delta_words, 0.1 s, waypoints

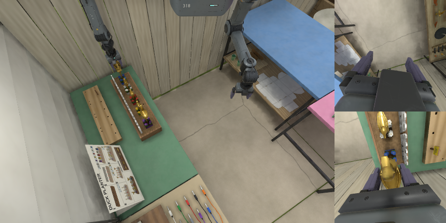R -440 1070 954, 0 100 0, -87 0 -49, 54. L 419 1091 668, 0 100 0, -100 0 7, 94. Base. Camera 2117, -5 89 46, 100 6 0

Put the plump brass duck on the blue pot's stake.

R right 1 down 2 near 1 cw 1 close 10 L right 0 B499500500
